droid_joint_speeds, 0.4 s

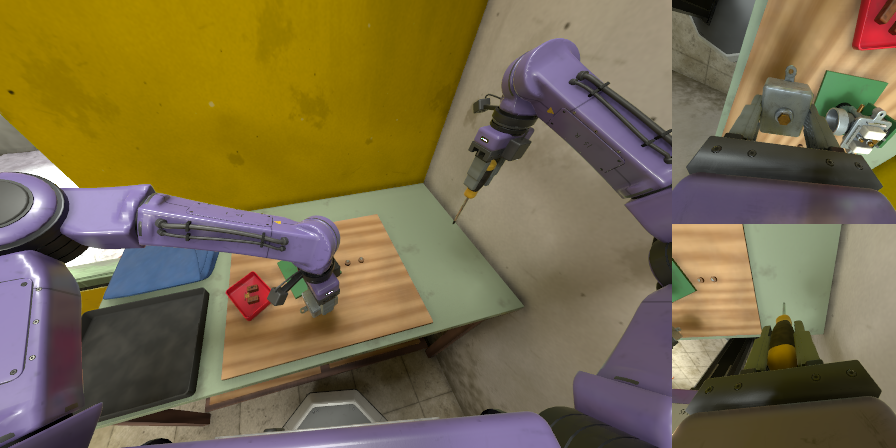R joints 114 57 88 82 -23 -143 -115, 528 -360 327, -1 0 -100, 31 -95 0, 30. L joints 116 23 69 119 -50 -83 51, 359 17 140, 0 0 -100, 88 47 0, 57. Torso joints 687. Base. Camera 129 -6 641, 67 -4 -74, -7 -100 0

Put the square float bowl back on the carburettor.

[0.00, 0.00, 0.00, 0.00, 0.00, 0.00, 0.00, 1.00, 0.00, 0.07, 0.03, -0.52, 0.26, -0.31, -0.44, 0.50, 0.000, 0.000, 0.000, 0.000]
